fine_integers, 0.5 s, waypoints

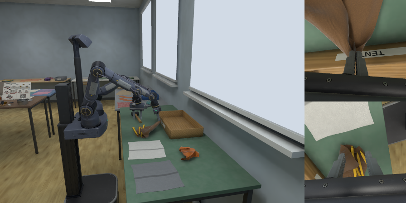R 433 -248 202, 2 10 -99, -97 24 0, 42. L 648 -45 102, 24 -6 -97, 22 97 0, 2. Base. Camera 312 -1622 688, 17 95 -25, 99 -17 0
43315,-24786,20151,-18857,24097,996,4190,64792,-4538,10203,3252,28758,-462,239,0,0,0

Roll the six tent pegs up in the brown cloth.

43286,-24808,20132,-18858,24096,997,4190,64478,-4569,10870,3252,28725,-472,551,16,34,-9
